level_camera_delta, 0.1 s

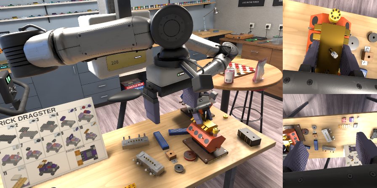R 52 213 365, 0 100 0, -86 0 -52, 94. L 242 492 714, 24 82 -52, -91 0 -41, 41. Base. Camera 645, -4 43 90, 100 8 0

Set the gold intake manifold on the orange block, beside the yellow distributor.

R500500500 L500505500500500500490
